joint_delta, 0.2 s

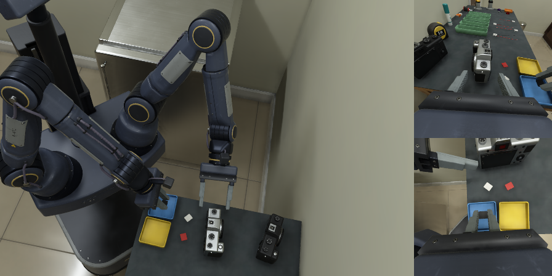R joints -81 39 -40 120 31 20 151, 342 97 912, 29 31 -91, 73 -68 0, 20. L joints 36 16 7 132 89 37 24, 432 220 920, 66 -55 -50, -64 -77 0, 70. Torso joints 470. Camera 718 -111 2012, -38 35 -86, 57 82 8

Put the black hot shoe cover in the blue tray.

R514508520513516474488480 L527425475510392546596500
